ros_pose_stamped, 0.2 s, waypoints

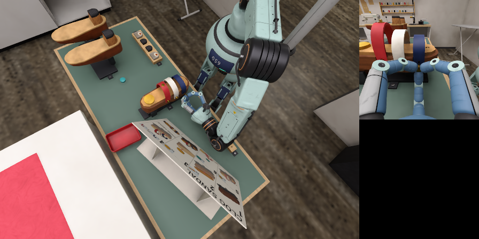R 384 8 83, -23 -97 0, -84 20 -50, 7, tips 0 -12 132, 9 6 132, -11 6 132. Base. Camera 708 186 746, -31 -18 -94, -65 75 7
pose: {position: {x: 0.3836, y: 0.0079, z: 0.0828}, orientation: {x: 0.278, y: -0.649, z: 0.568, w: 0.422}}
gripper: {position: 0.0071}
thumb: {thumb_x: 0.0000, thumb_y: -0.0117, thumb_z: 0.1318}
index: {index_x: 0.0086, index_y: 0.0061, index_z: 0.1318}
middle: {middle_x: -0.0112, middle_y: 0.0055, middle_z: 0.1322}
base: {forward: 0.0000, left: 0.0000, turn_left: 0.000}

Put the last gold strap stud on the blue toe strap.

pose: {position: {x: 0.3815, y: 0.0018, z: 0.0818}, orientation: {x: 0.277, y: -0.650, z: 0.568, w: 0.422}}
gripper: {position: 0.0000}
thumb: {thumb_x: 0.0000, thumb_y: -0.0059, thumb_z: 0.1284}
index: {index_x: 0.0014, index_y: 0.0023, index_z: 0.1268}
middle: {middle_x: -0.0034, middle_y: 0.0003, middle_z: 0.1268}
base: {forward: 0.0000, left: -0.0002, turn_left: 0.000}
